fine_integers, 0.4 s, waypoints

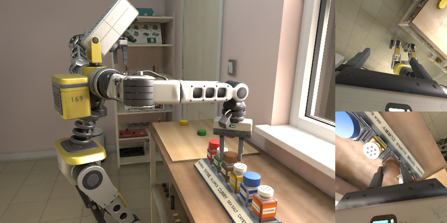R 254 -587 111, 0 0 -100, -60 80 0, 43. L 280 259 360, 0 0 -100, 0 -100 0, 110. Base. Camera -340 -1083 452, 56 79 -25, 82 -58 0
25365,-58715,11068,9947,-29751,35,4255,28017,25937,36000,31409,11,15,11000,0,0,0

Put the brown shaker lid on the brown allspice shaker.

25364,-58708,10051,9950,-29749,34,3255,28018,25937,35997,31409,12,14,11000,0,1,2
